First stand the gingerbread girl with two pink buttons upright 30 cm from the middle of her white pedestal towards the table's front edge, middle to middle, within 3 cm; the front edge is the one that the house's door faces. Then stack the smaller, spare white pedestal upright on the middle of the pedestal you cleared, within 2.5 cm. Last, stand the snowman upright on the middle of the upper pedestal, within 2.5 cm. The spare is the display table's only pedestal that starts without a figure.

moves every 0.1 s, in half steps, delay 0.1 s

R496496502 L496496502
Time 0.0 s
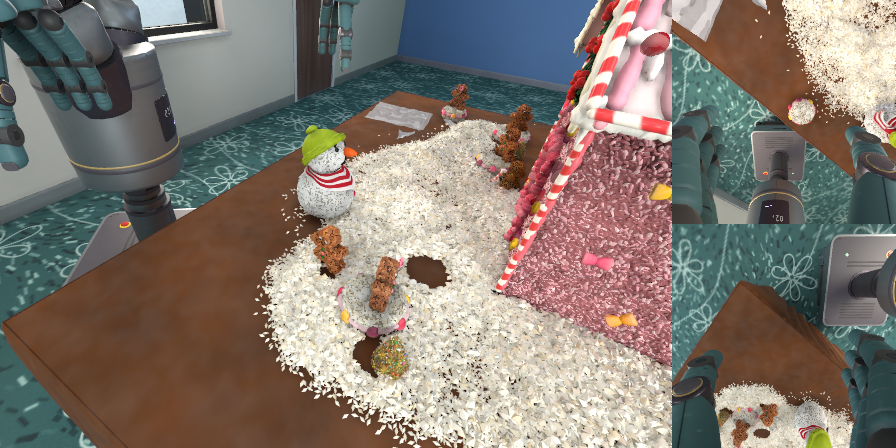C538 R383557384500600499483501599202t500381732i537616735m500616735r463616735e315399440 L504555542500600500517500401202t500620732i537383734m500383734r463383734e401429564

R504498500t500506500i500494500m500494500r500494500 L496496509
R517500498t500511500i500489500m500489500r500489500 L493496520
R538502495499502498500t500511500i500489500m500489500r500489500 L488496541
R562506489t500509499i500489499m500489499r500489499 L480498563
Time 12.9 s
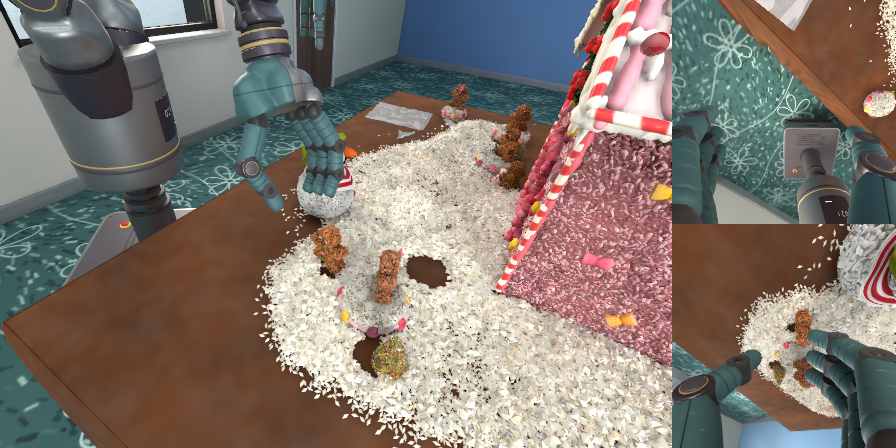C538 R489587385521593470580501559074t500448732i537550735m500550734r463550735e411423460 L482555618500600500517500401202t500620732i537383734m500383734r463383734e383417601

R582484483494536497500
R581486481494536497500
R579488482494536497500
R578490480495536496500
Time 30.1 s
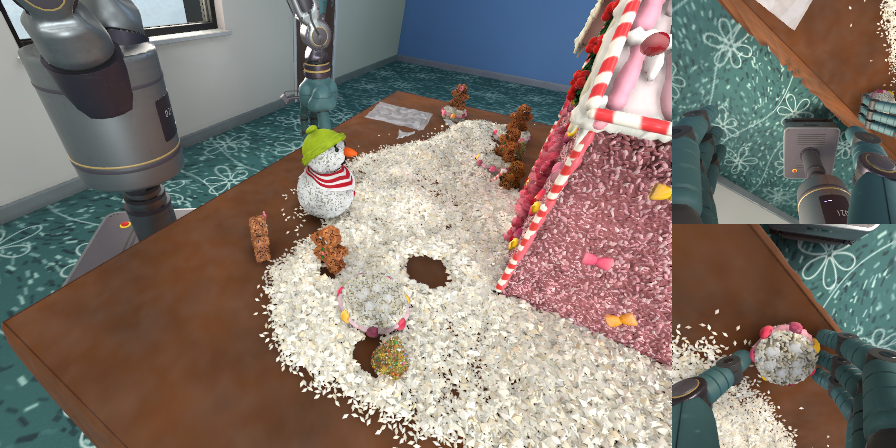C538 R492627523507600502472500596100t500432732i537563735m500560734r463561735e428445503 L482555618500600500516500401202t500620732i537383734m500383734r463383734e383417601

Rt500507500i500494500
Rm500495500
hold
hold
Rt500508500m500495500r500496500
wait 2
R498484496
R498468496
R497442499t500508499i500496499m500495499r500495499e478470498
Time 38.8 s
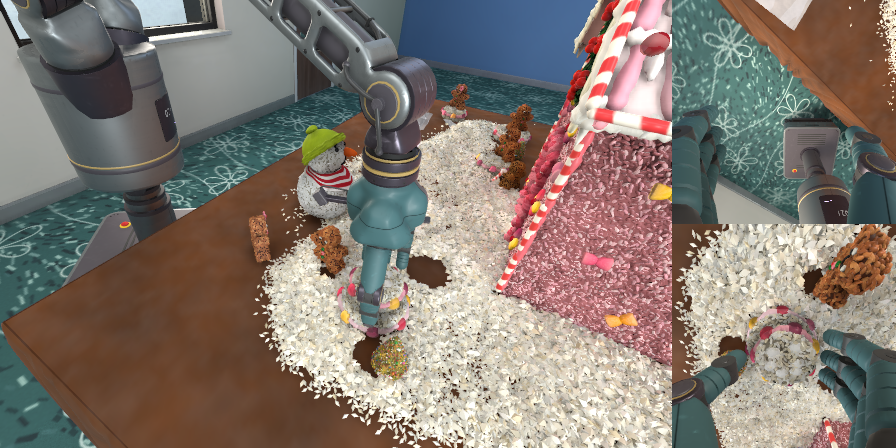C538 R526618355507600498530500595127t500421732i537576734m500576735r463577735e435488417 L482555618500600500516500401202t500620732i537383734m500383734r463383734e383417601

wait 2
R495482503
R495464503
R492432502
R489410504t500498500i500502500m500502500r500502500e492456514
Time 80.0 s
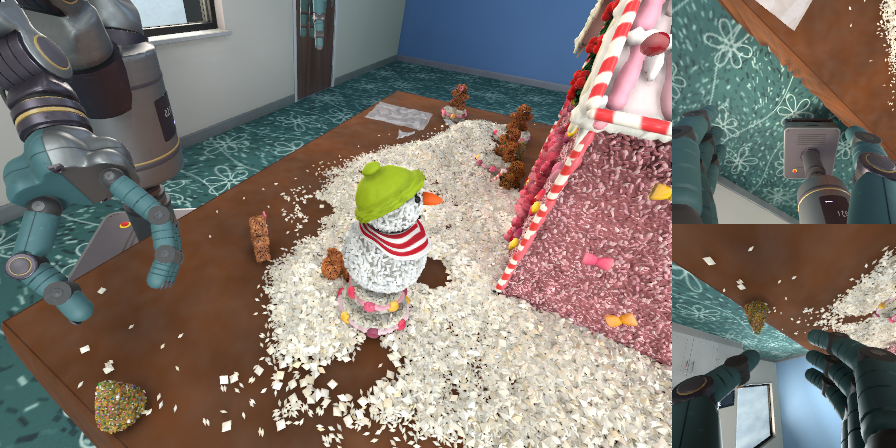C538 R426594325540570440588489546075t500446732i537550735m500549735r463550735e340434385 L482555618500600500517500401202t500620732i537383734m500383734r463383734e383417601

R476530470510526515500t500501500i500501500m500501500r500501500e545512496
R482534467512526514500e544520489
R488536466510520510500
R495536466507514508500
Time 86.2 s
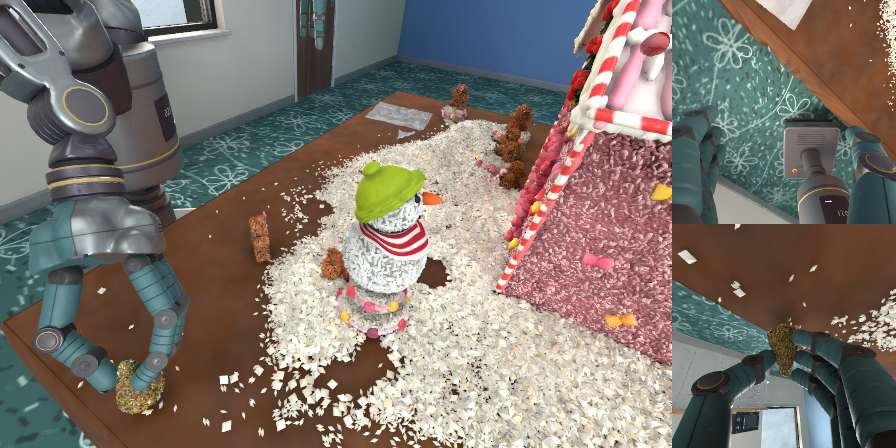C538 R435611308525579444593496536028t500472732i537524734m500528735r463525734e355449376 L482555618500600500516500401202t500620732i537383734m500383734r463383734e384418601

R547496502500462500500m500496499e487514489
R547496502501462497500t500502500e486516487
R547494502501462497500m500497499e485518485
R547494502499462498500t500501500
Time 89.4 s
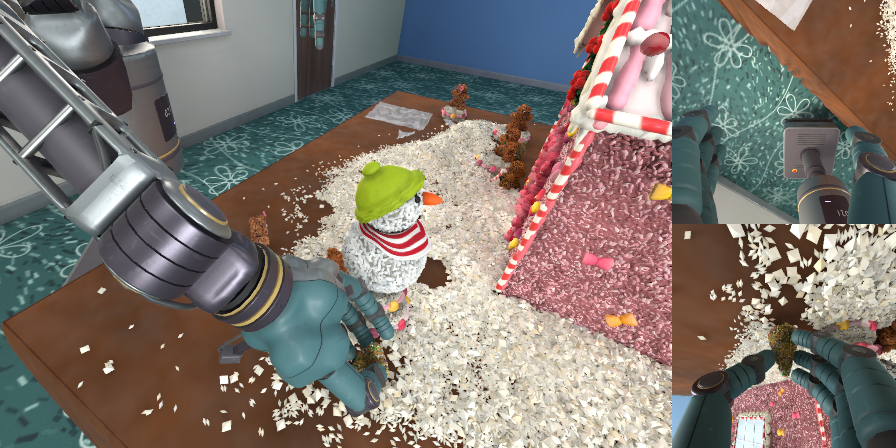C538 R517615314560579516480496598026t500473732i537524734m500527735r463524734e385506368 L482555618500600500517500401202t500620732i537383734m500383734r463383734e383417601

R514504508t500501499i500501500m500497499r500501500
R516506509t500501500
R517508511i500501501
R515508507t500501500
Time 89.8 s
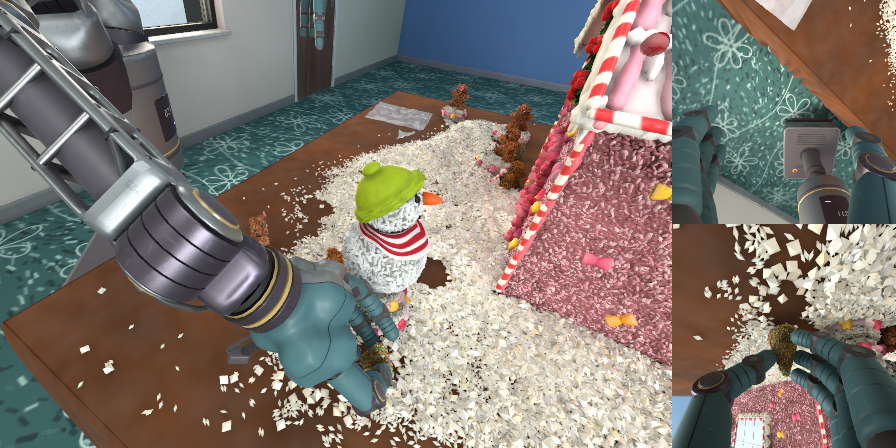C538 R520617316560579516480495598027t500472732i537524734m500527735r463525734e389509370 L482555618500600500516500401202t500620732i537383734m500383734r463383734e383417601

R513510507
R510512506
R506510503
R504506503t500501500m500498500
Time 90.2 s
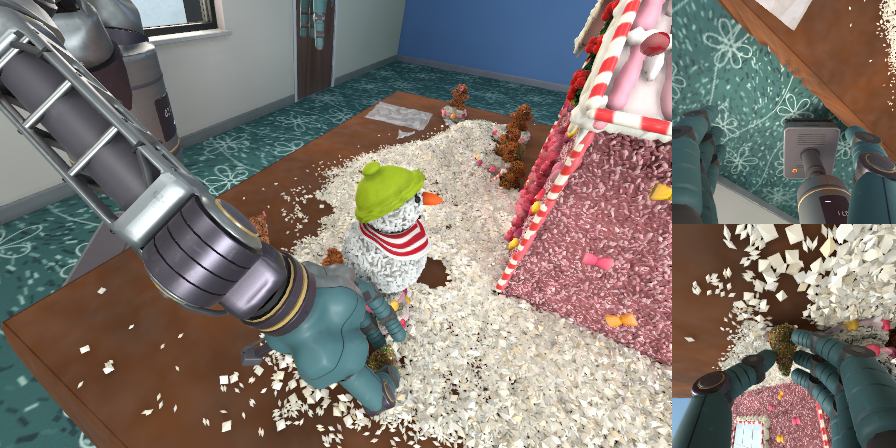C538 R523620316560579516480495598027t500472732i537524735m500527735r463525734e392513371 L482555618500600500516500401202t500620732i537383734m500383734r463383734e383417601

R500506504i500501500r500501501
R499506503
R499506503i500501500m500499500r500500501
Rt500499500i500499500m500500499r500499499
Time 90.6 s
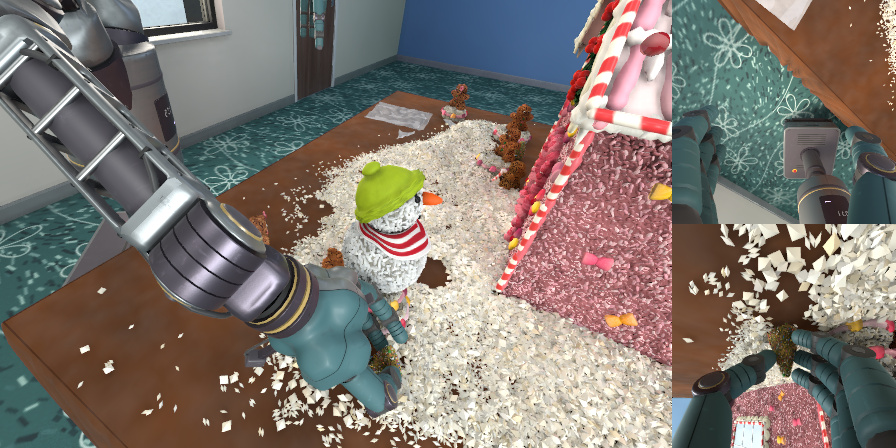C538 R524621316560579516480496598026t500473732i537525735m500528735r463526735e393514372 L482555618500600500517500401202t500620732i537383734m500383734r463383734e383417601

Rt500498500i500501500m500501500r500500499
Rt500497500i500502500m500502500r500502499
Rt500496500i500503500m500502500r500504500
Rt500495500i500504500m500504500r500505500
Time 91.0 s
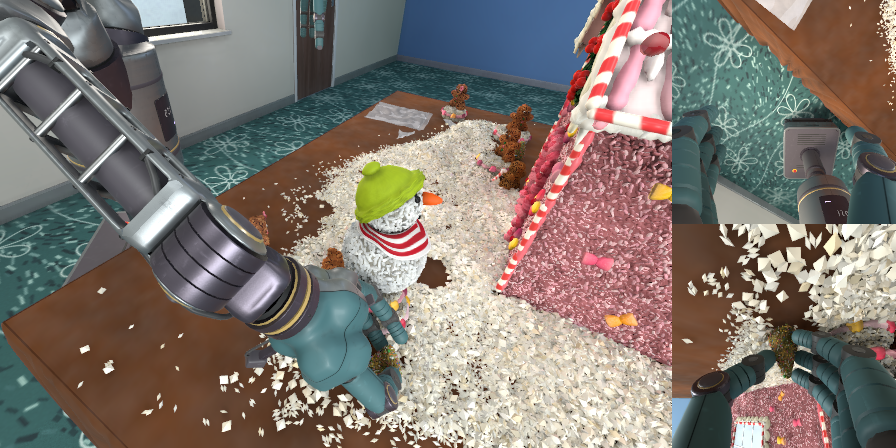C538 R524621316560579516480495598030t500471732i537526735m500530734r463526734e393515372 L482555618500600500517500401202t500620732i537383734m500383734r463383734e384417601

Rt500488500i500510500m500510500r500510500
Rt500488500i500511500m500513500r500510500
Rt500491500r500508501
Rt500496500m500502500
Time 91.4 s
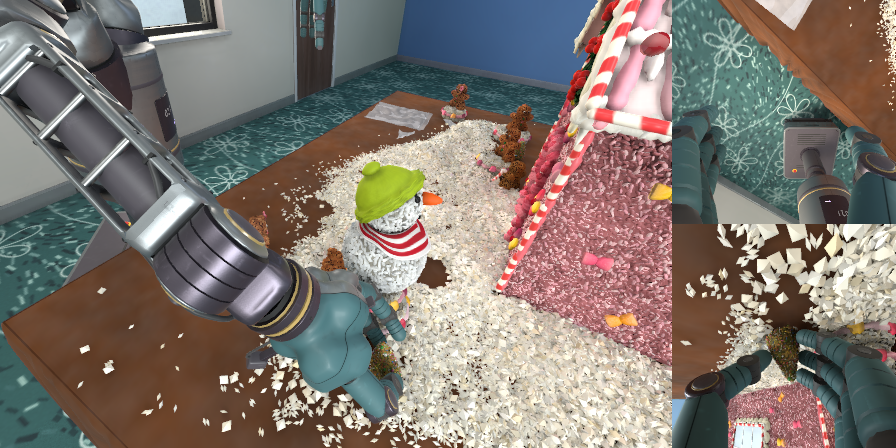C538 R524622316560579516480495598051t500461732i537536735m500540734r463536734e393515372 L482555618500600500517500401202t500620732i537383734m500383734r463383734e383417601

Rm500497500
hold
hold
hold
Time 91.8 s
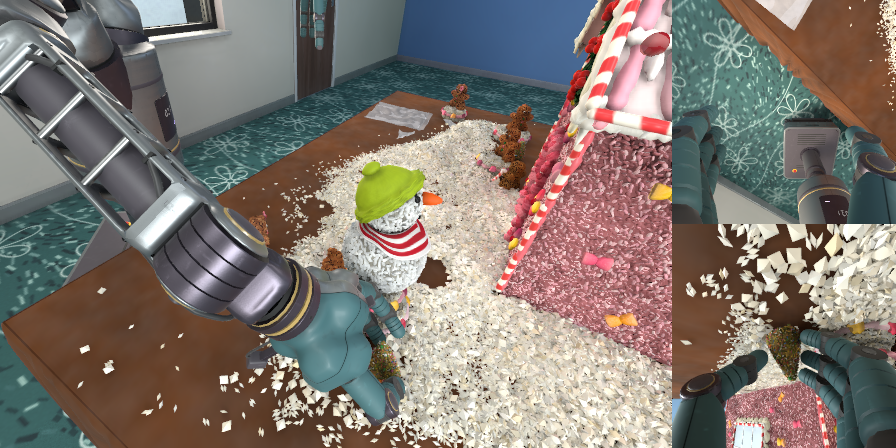C538 R524622316560579516480495598052t500459732i537538735m500539734r463538735e393515372 L482555618500600500517500401202t500620732i537383734m500383734r463383734e383417601

hold
hold
hold
hold
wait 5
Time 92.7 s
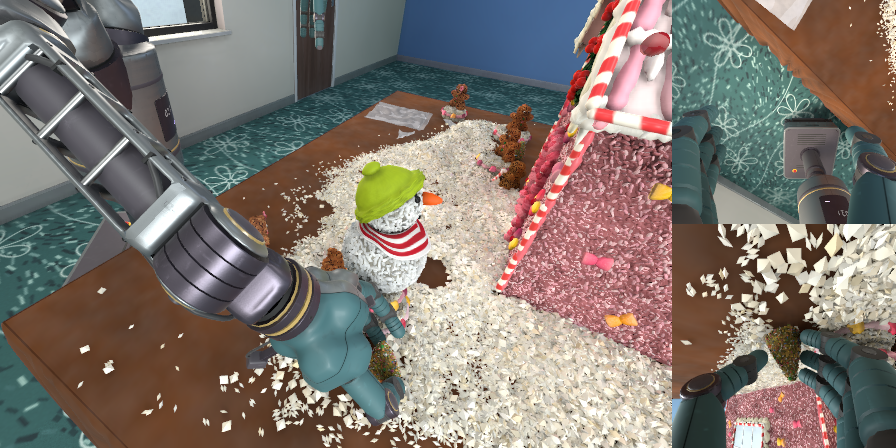C538 R524622316560579516480495598052t500459732i537538735m500539734r463538735e393515372 L482555618500600500517500401202t500620732i537383734m500383734r463383734e383417601

R491488500
R486480499
R476468497
R468460495
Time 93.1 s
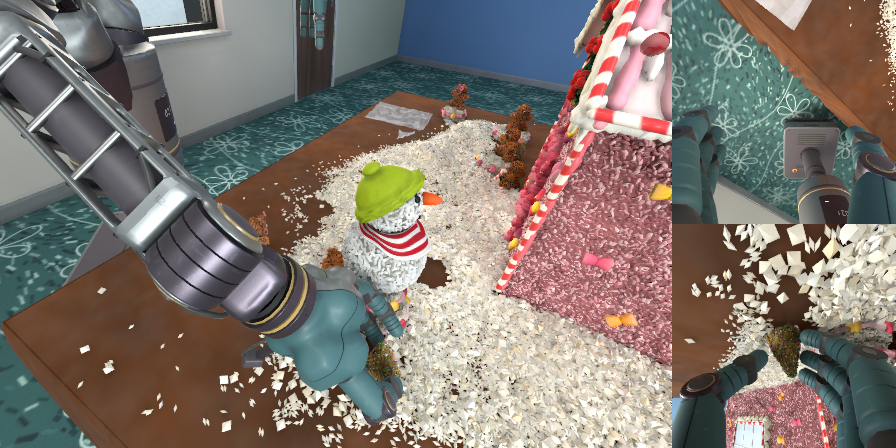C538 R522619316560579516480496598052t500459732i537538735m500539734r463538735e390511370 L482555618500600500516500401202t500620732i537383734m500383734r463383734e383417601

R455440488
R441424489
R427416492501506502500
R418422500503512505500
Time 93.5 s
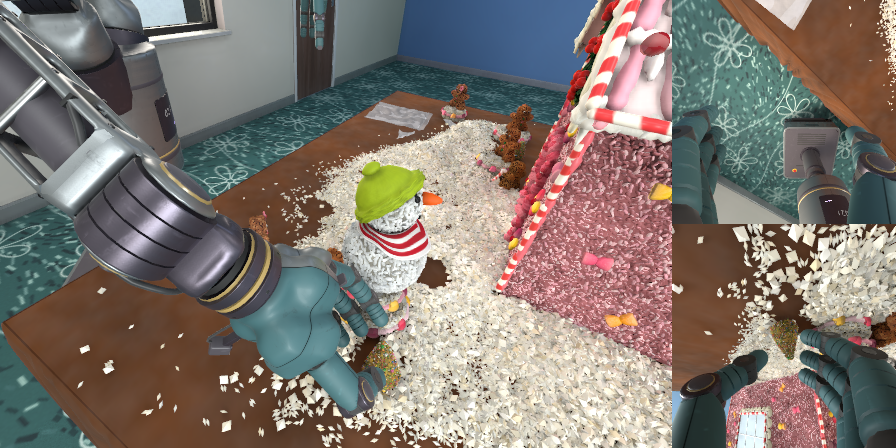C538 R513608314560579514481497598052t500458732i537538735m500539734r463538735e381499367 L482555618499600500517500401202t500620732i537383734m500383734r463383734e384417602

R412440514504520507500
R410458527505528509500t500498500i500502500m500502500r500502500
R408472541505532509500t500493500i500508500m500507500r500508500
R408478553505532509500t500487500i500513500m500513500r500513500
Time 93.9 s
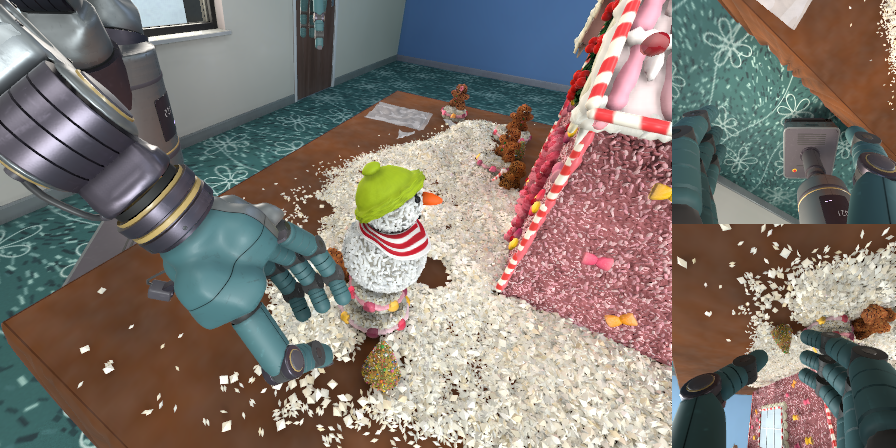C538 R493596318559581502503495600056t500457732i537541735m500541734r463540735e362467369 L482555618499600500517500401202t500620732i537383734m500383734r463383734e384417602

R414484568506532511500t500483500i500517500m500517500r500517500
R427486579506534511500t500481500i500518500m500518500r500518500
R447488582504530511500t500481500i500519500m500518500r500519500
R465490581504526511500t500480500i500519500m500519500r500519500
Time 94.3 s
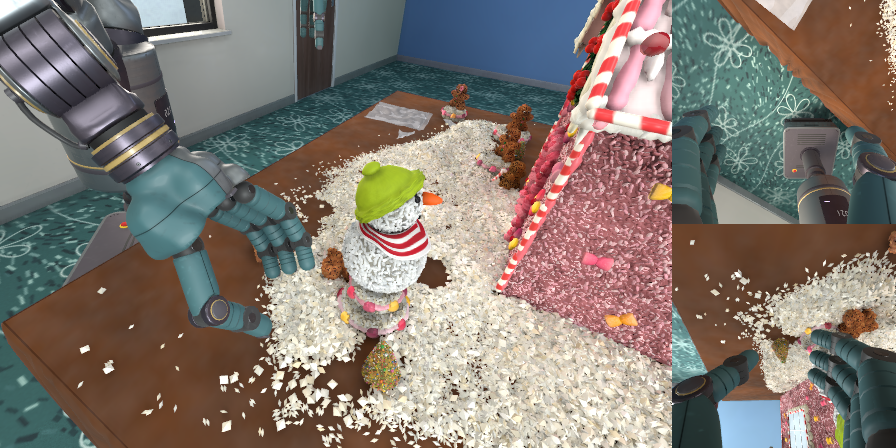C538 R478594334554583489529494596095t500437732i537561735m500561734r463561735e360444381 L482555618500600500517500401202t500620732i537383734m500383734r463383734e384417601

R476492573504524511500t500481500i500518500m500518500r500518500e560438572
R484494559503520510500e556456561
R491494546503514510500e551468552
R495494541504510507500e551476547
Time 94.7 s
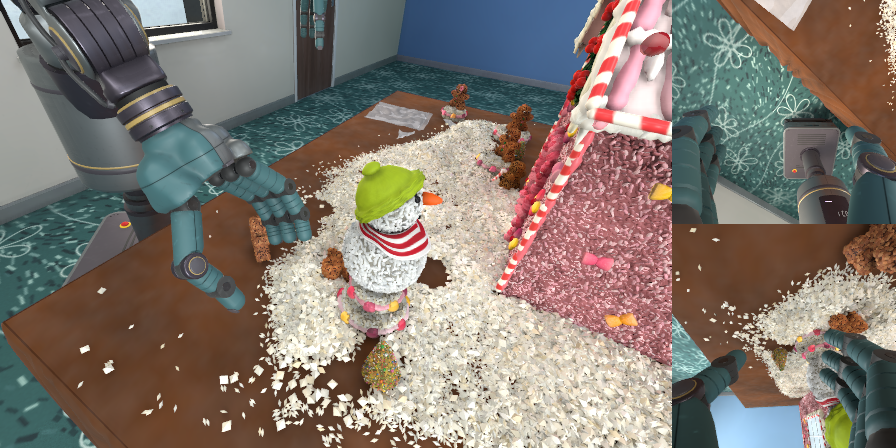C538 R474594346548586483544493590130t500420732i537578735m500578734r463578735e368432394 L482555618500600500516500401202t500620732i537383734m500383734r463383734e383417601

R497494540503510505500e550478550
R497494540501512506500e551478552
R498494538501512506500
R503494535500512504500
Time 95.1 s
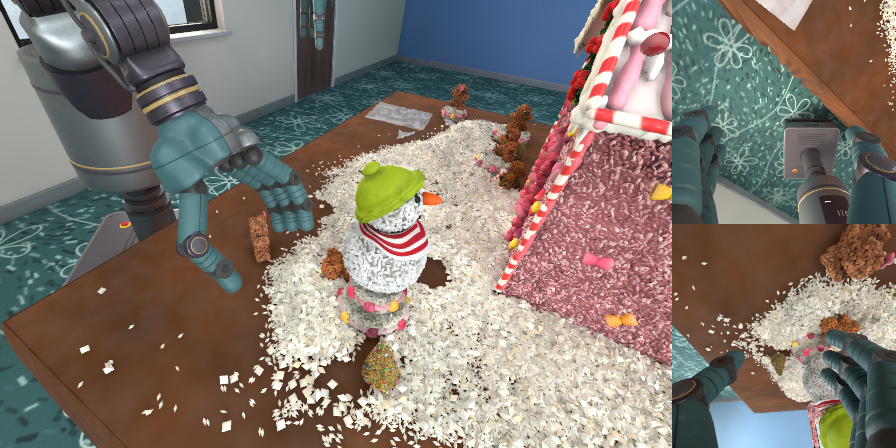C538 R473594355544588481551493586131t500419732i537579735m500579734r463578735e376427404 L482555618500600500517500401202t500620732i537383734m500383734r463383734e383417601

R507496533500512504500
R508496535500512504500
R508496535500510504500
R507496533500510504500
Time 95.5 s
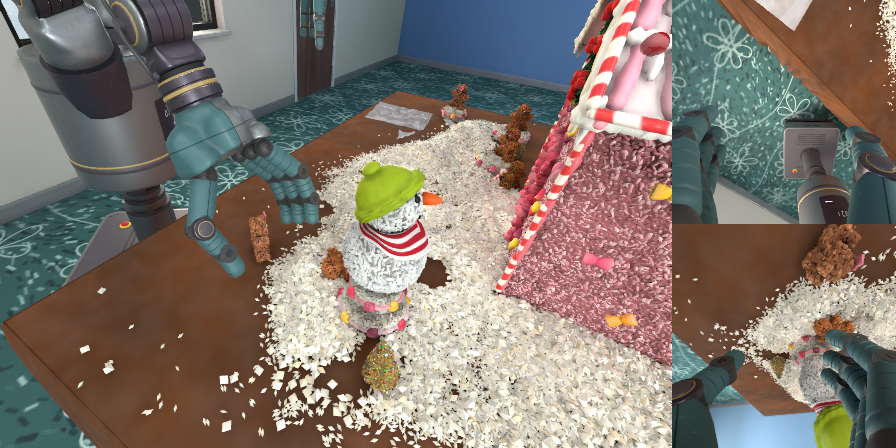C538 R474594361541588478558493581132t500419732i537579735m500579734r463578735e383425411 L482555618500600500517500401202t500620732i537383734m500383734r463383734e383417601

R509498534498512505500
R516498537498514505500
R524498539500514504500e565504569
R527498537500514504500e562508567
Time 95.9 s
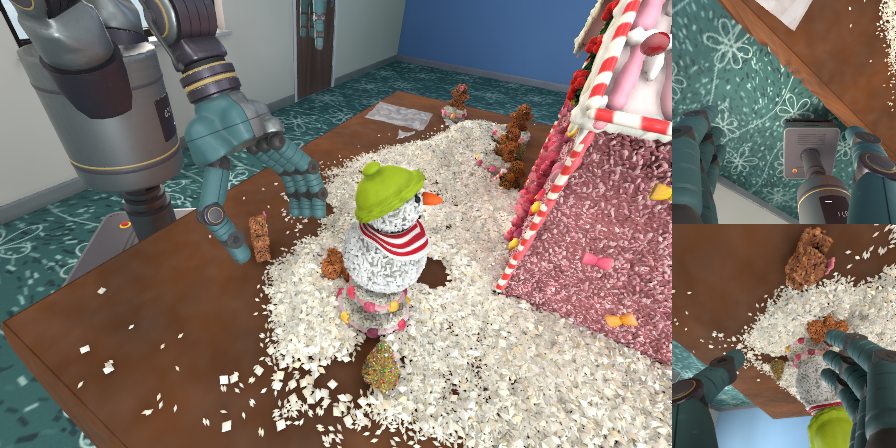C538 R478595369536590475566494575132t500419732i537579735m500579734r463579735e395423426 L482555618500600500517500401202t500620732i537383734m500383734r463383734e383417601

R526502536499514507500e561512565
R539502542499520507500e569518576
R563502552499528507500e588530598
R586506560499532507500e599546610
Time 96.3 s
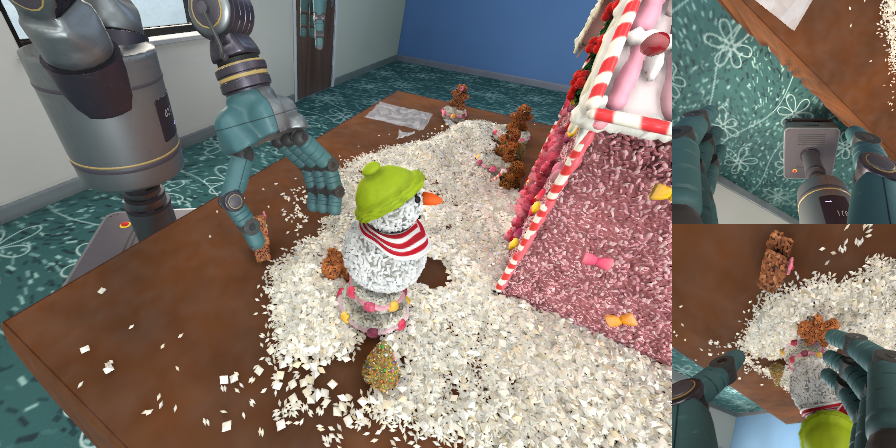C538 R485596376530591472575496566132t500419732i537579735m500579734r463579735e403424436 L482554618500600500517500401202t500620732i537383734m500383734r463383734e383417601

R595514562499530507500e601562605
R585532547499522507500
R563552520499512503500
R537560496
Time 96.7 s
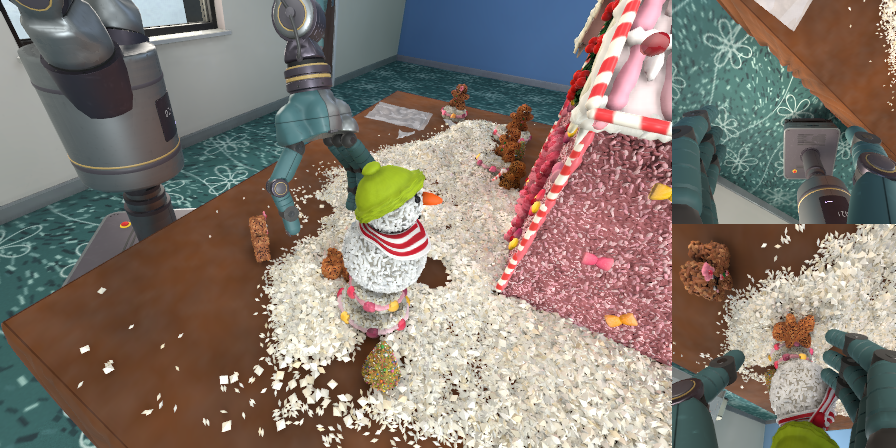C538 R502601386518593468587501550132t500419732i537579735m500579734r463579735e421434454 L482555618500600500516500401202t500620732i537383734m500383734r463383734e383417601

R514548488
R503526494
R499508498
hold
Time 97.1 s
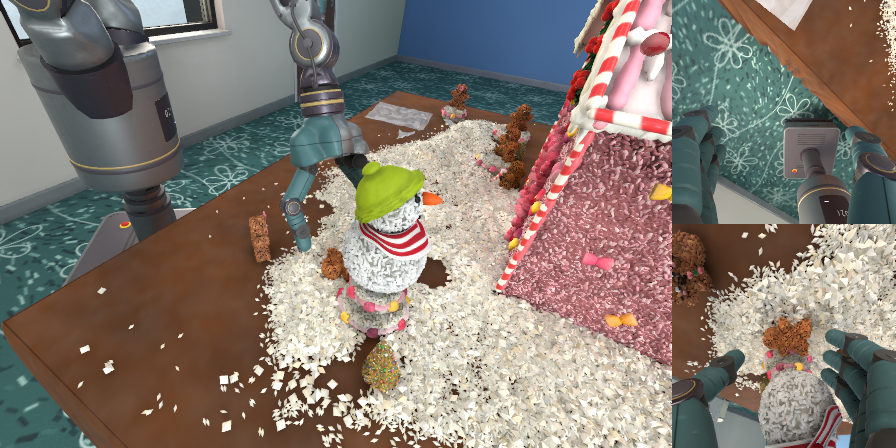C538 R507611384518593467587500549132t500419732i537579735m500579734r463579735e429444454 L482554618500600500517500401202t500620732i537383734m500383734r463383734e383417601

hold
hold
R498496501
R498496501
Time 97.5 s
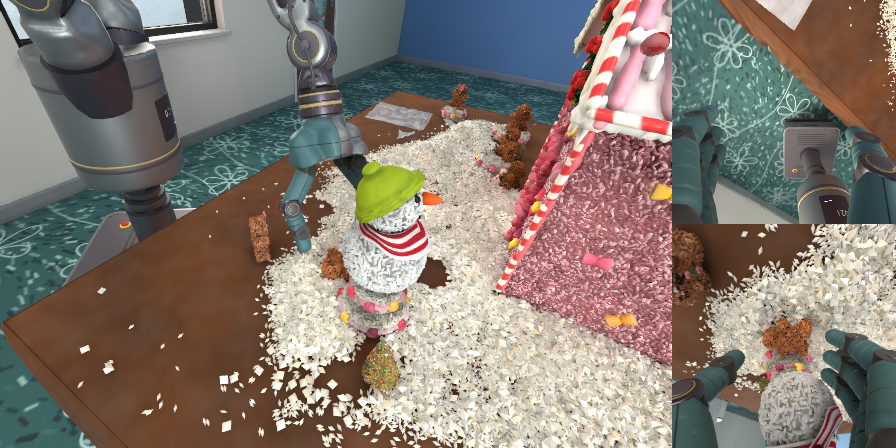C538 R506611384519593468587500550132t500419732i537579735m500579734r463579735e429444454 L482555618500600500516500401202t500620732i537383734m500383734r463383734e383417601

hold
R498496501
R498496501
hold
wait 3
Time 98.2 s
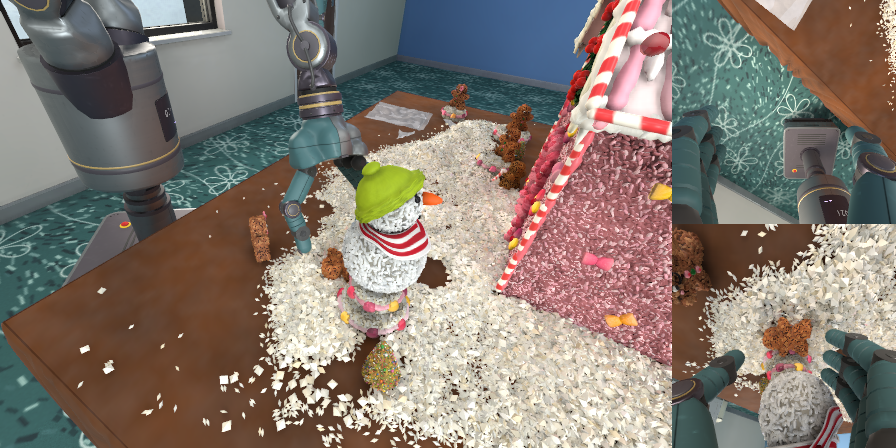C538 R506611384519593468587500550132t500419732i537579735m500579734r463579735e429444453 L482555618500600500516500401202t500620732i537383734m500383734r463383734e383417601

R502508499t500505500i500499500m500497500r500499500
R505522497t500507500i500496500m500495500r500496500
R511540494501498502500m500495500
R513550491t500503500i500496500m500495500r500496500
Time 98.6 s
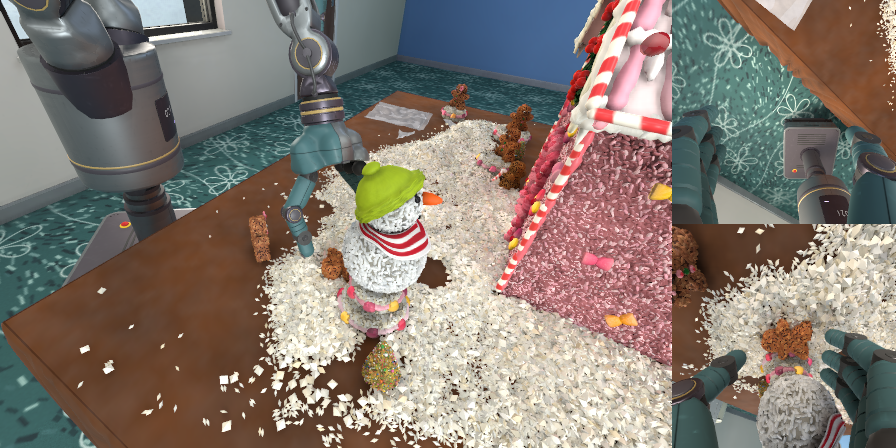C538 R507615384518593468587500550124t500423732i537577735m500576734r463577735e430446453 L482555618500600500516500401202t500620732i537383734m500383734r463383734e383417601

R508550486i500496500r500496500
R507542487502498499500i500496500r500496500
R504528491t500501500
R502516492t500499500i500499500m500498500r500499500
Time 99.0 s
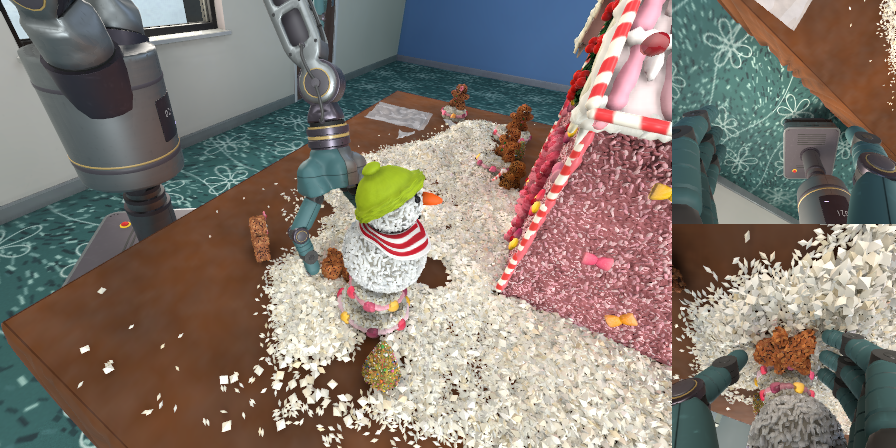C538 R510625381517593469586501550120t500424732i537573735m500572734r463572735e435456449 L482555618500600500516500401202t500620732i537383734m500383734r463383734e383417601

R500506500t500504500i500498500m500495500r500498500
Rt500506500i500498500m500494500r500497500
Rt500507500r500496500
Rt500501500i500497500r500498500
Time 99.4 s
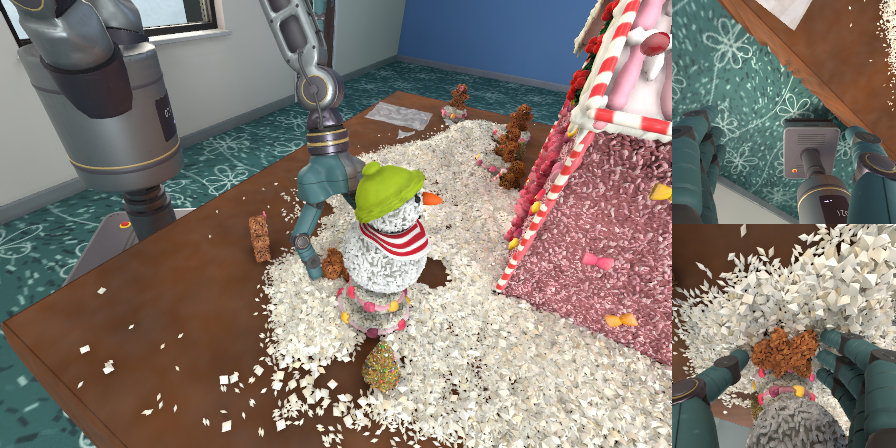C538 R511627380519594470586499551110t500429732i537570734m500567734r463570735e435457446 L482555618500600500516500401202t500620732i537383734m500383734r463383734e383417601

Rt500505500i500492500m500494500r500494500
Rt500510500i500488500m500488500r500489500
Rt500512500i500488500m500488500r500488500
Rt500512500i500488501m500489500r500488500
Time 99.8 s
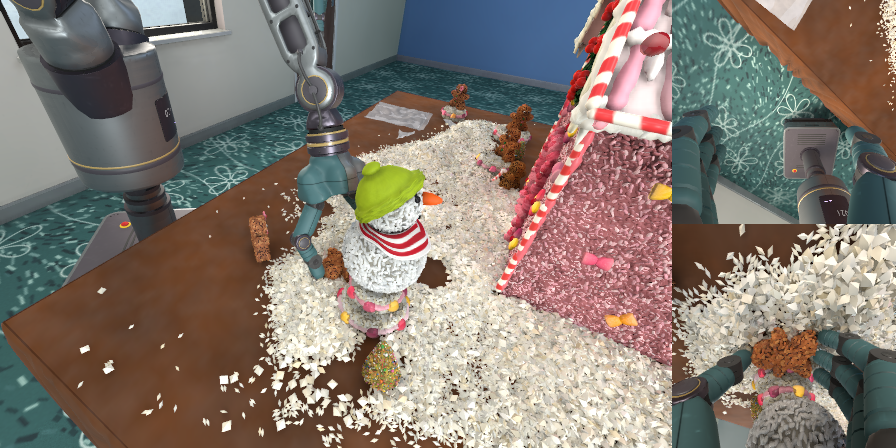C538 R511627380519594470586499551097t500434732i537564734m500559734r463562735e435457446 L482555618500600500516500401202t500620732i537383734m500383734r463383734e383417601

Rt500498500i500495501m500495500r500500499
Rt500501499i500499500m500501500r500499499
Rt500504499i500498500m500499500r500498499
Rt500508499i500496500r500496500
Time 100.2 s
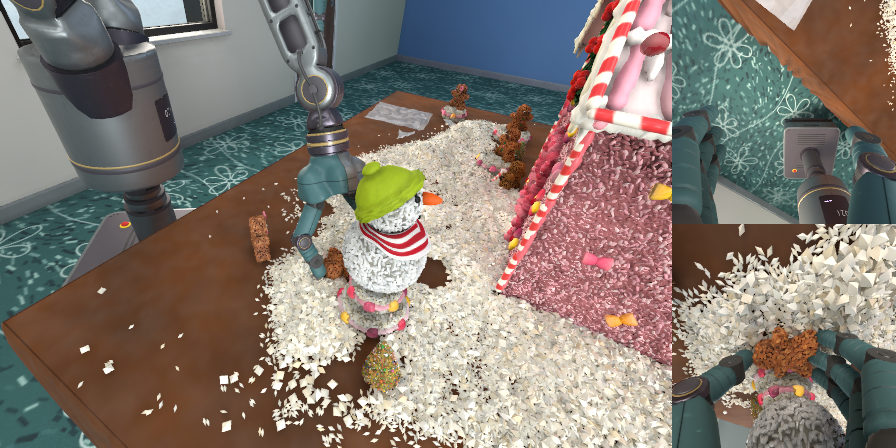C538 R511627380519594470586499551090t500435732i537563735m500554734r463561734e435457446 L482555618500600500516500401202t500620732i537383734m500383734r463383734e383417601

Rt500508500m500497500
hold
Rr500495500
Ri500495500
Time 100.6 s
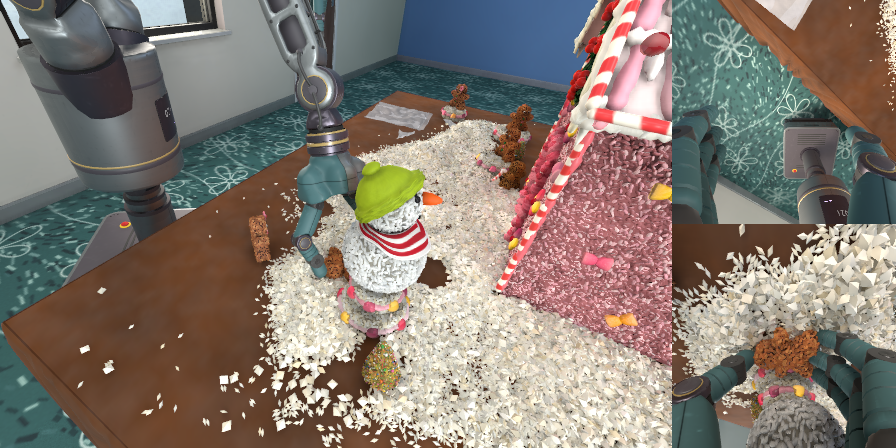C538 R511627380519594470586499551087t500438732i537563734m500553735r463561735e435457446 L482555618500600500516500401202t500620732i537383734m500383734r463383734e383417601

Rt500506499
hold
hold
hold
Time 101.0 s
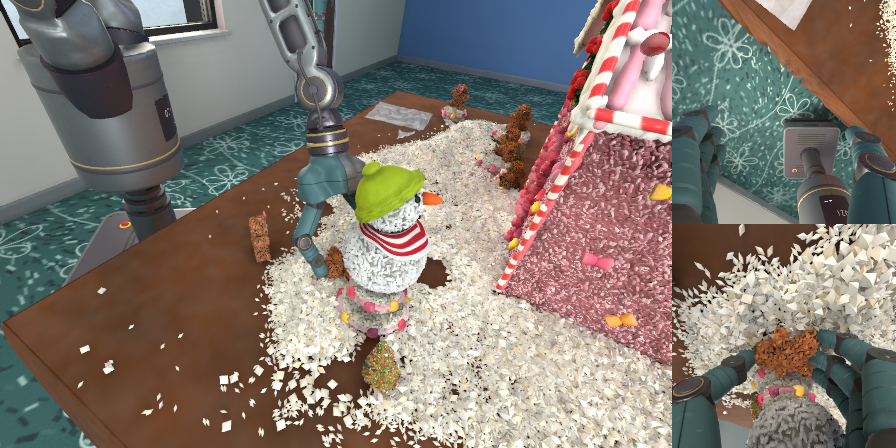C538 R511627380519594470586499551085t500439732i537563734m500553735r463560735e435457446 L482555618500600500516500401202t500620732i537383734m500383734r463383734e383417601

hold
hold
Rt500506500i500494500m500497500r500495500
hold
hold
